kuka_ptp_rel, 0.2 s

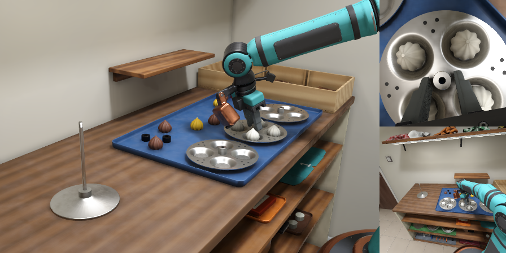R joints -30 -3 116 -14 84 -38, 499 193 39, -12 -34 -93, -95 32 0, 32. Camera -189 1239 492, 63 -69 -35, -73 -69 3

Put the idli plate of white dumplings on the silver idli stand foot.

PTP_REL {A1 -0.03, A2 0.04, A3 0.02, A4 -0.03, A5 -0.01, A6 0.15}
GRIP(28.6)
